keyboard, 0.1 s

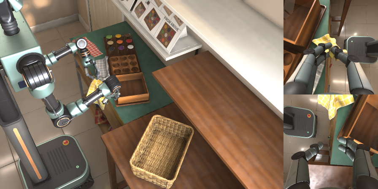R -147 1371 1137, -12 94 31, 76 -11 64, 39, tips 0 -29 146, 12 28 147, -12 28 147. L -263 1392 1338, 34 82 -45, -86 9 -50, 0, tips 0 7 146, 12 -5 147, -12 0 144. Base. Camera 1484, 2 76 65, 100 -3 0

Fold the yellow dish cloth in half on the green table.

R> w3 i1 q4 l1 x10
